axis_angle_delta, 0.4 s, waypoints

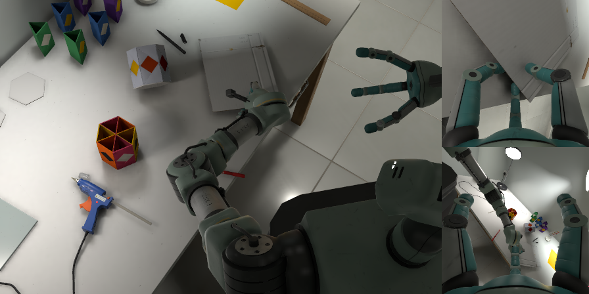R 365 -81 460, 14 97 -19, 99 -14 -1, 142, tips 0 -82 147, 71 41 147, -71 41 147. L 617 38 28, 56 -3 -83, 83 -3 56, 39, tips 0 28 147, 24 -14 146, -24 -14 147. Camera -145 352 1375, 43 -13 -89, -20 -98 5

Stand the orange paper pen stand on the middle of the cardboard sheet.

right position: 0.0 0.0 0.0
left position: -1.1 -0.1 0.6; rotation: 0.03 0.99 0.10 17.0; gripper: 4.0; thumb: 0.0 0.0 0.0; index: 0.0 0.0 0.0; middle: 0.1 0.0 0.0
